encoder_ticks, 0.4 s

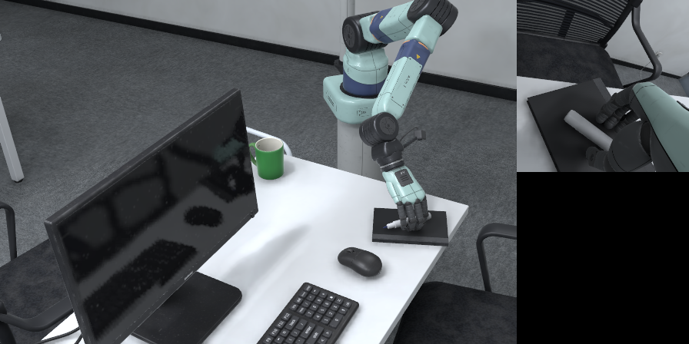R joints -10 64 -48 75 -87 -51 99, 707 -118 766, 0 7 -100, 98 22 2, 33, tips 15 23 124, 21 71 126, 4 71 126, -12 72 122, -28 73 110. Camera 1983 -707 1809, -83 14 -54, 21 98 -6
1932,2774,1507,2900,1056,1471,3179,33,15,23,124,21,71,126,4,71,126,-12,72,122,-28,73,110

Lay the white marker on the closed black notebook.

1903,2695,1483,2961,1040,1464,3164,63,15,8,125,21,85,126,4,86,126,-13,86,122,-28,88,109
